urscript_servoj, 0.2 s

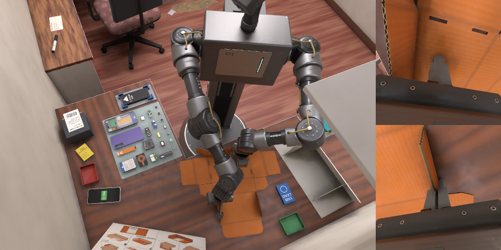R joints 84 -13 -132 33 -60 30 -45, 639 -50 16, 0 0 -100, 20 -98 0, 2. L joints 87 3 -117 99 -64 -7 107, 436 42 12, 0 0 -100, 98 21 0, 0. Torso joints 783. Base. Camera 936 -208 1352, -46 0 -89, -7 100 3
servoj([1.4671, -0.2340, -2.3079, 0.5717, -1.0461, 0.5200, -0.7903]) # right
rq_move(250) # right
servoj([1.5195, 0.0508, -2.0378, 1.7333, -1.1095, -0.1252, 1.8755]) # left
rq_move(255) # left
set_torso([0.783])
set_base([0.000, 0.000, 0.0000])

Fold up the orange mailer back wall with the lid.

servoj([1.4988, -0.2005, -2.2561, 0.6483, -1.0668, 0.4708, -0.7792]) # right
rq_move(255) # right
servoj([1.5069, 0.0498, -2.0463, 1.7209, -1.1027, -0.1293, 1.8655]) # left
set_torso([0.782])
set_base([0.000, 0.000, -0.0003])
